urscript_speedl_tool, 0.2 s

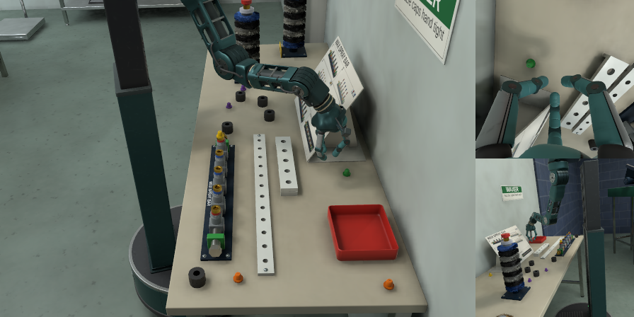R 242 796 1139, 5 100 0, -99 5 15, 26, tips 0 -21 153, 18 11 153, -19 11 153. Base. Camera 895, -2 58 81, 100 3 0

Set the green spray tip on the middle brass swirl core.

speedl(in_tool([-0.060, -0.181, 0.092, 0.02, 0.00, 0.00]), a=5)
rq_move(210)
set_thumb([0.000, 0.000, 0.000])
set_index([0.000, 0.000, 0.000])
set_middle([0.000, 0.000, 0.000])
set_base([0.000, 0.000, 0.00])
